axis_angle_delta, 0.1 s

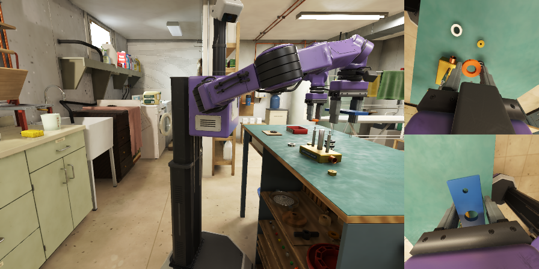R 508 -188 209, 0 0 -100, -92 -40 0, 58. L 503 206 162, 0 -1 -100, 81 58 0, 45. Base. Camera 260 -957 307, -28 93 -22, 96 29 0

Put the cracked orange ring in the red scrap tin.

right position: 0.0 0.1 0.1; rotation: -0.75 -0.66 -0.04 0.1; gripper: 5.4
left position: -0.2 7.0 -1.5; rotation: 0.08 0.02 1.00 4.5; gripper: 3.9
base: 0.0 0.0 0.0
